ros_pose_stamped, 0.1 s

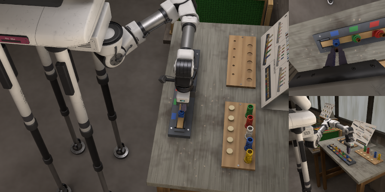R 559 -145 975, 0 0 -100, -2 100 0, 11. Base. Camera 683 -1177 2352, -16 60 -78, 98 18 -7
pose: {position: {x: 0.5591, y: -0.1452, z: 0.9749}, orientation: {x: 0.010, y: -1.000, z: 0.000, w: 0.001}}
gripper: {position: 0.0114}
base: {forward: 0.0000, left: 0.0000, turn_left: 0.000}

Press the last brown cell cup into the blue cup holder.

pose: {position: {x: 0.5560, y: -0.1447, z: 0.9729}, orientation: {x: 0.010, y: -1.000, z: -0.001, w: 0.001}}
gripper: {position: 0.0004}
